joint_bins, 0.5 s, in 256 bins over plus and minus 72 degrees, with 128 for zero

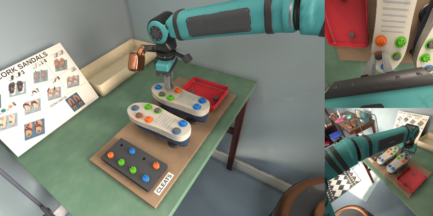R joints -13 16 89 0 75 -15, 794 171 120, 1 0 -100, -47 88 0, 19. Camera 280 603 610, 59 -44 -67, -67 -74 -10

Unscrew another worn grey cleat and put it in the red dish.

128 128 128 128 129 76 0
